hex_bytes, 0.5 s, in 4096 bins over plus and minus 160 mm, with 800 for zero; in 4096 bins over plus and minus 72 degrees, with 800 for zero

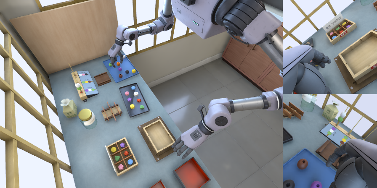R -185 781 842, 8 99 -10, -79 0 -61, 29, tips 15 16 124, 23 77 126, 5 43 74, -11 40 66, -27 38 60. L 194 748 258, 0 100 1, 89 0 47, 96, tips 15 12 123, 26 -105 124, 5 -106 125, -16 -106 122, -40 -102 103. Base. Camera 1654, -1 81 59, 100 2 0

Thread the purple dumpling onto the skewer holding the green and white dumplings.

7D07B78E4800800800B19800800800800800800800800800800800800800800800800800800800800800000800800800800800800800800800800800800800800800800800800
